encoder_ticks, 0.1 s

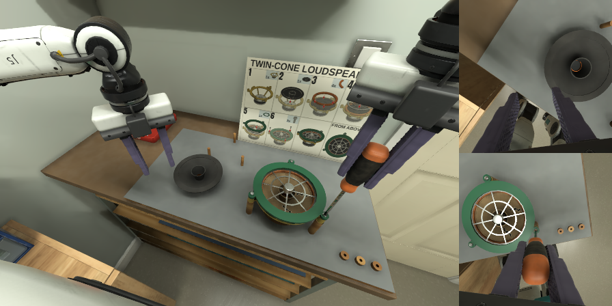R joints 139 33 -115 109 -51 84 88, 378 -136 249, 0 0 -100, -41 -91 1, 29. L joints 115 62 -104 120 -76 92 -82, 380 266 149, 0 0 -100, 66 -75 0, 51. Torso joints 385. Base. Head 15 45. Camera 148 21 476, 68 18 -71, 26 -97 0
3633,2428,734,3283,1472,3003,3049,29,3358,2755,868,3413,1187,3091,1115,51,385,0,0,2048,2219,2560

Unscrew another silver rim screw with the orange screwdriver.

3586,2444,789,3287,1437,3032,2747,19,3357,2755,867,3412,1186,3090,1115,51,385,0,0,2048,2219,2560
